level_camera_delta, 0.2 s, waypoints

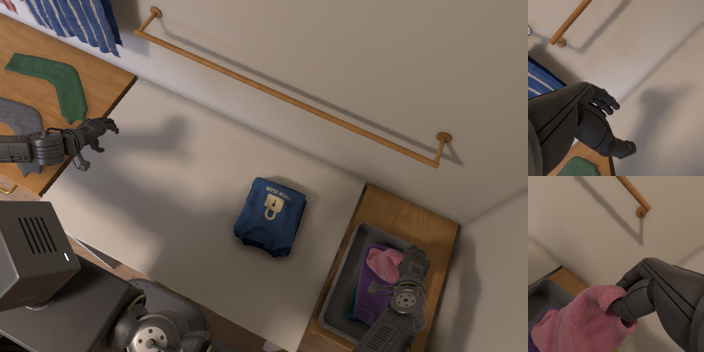R 442 1000 248, 18 91 36, 40 -41 82, 4, tips 8 35 102, 14 50 105, 3 53 106, -11 48 103, -23 47 92. L -369 1017 578, 13 97 22, -50 26 -83, 53, tips 13 -7 105, 18 -72 106, 3 -72 106, -11 -72 102, -22 -72 93. Base. Camera 1999, 7 90 43, 100 -8 0

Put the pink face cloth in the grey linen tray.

R492510484499500500496t508526486i503483493m500490496r500497499l500500500 L500500500500500500501t500500500i500500500m500500500r500500500l499497499 B500500500
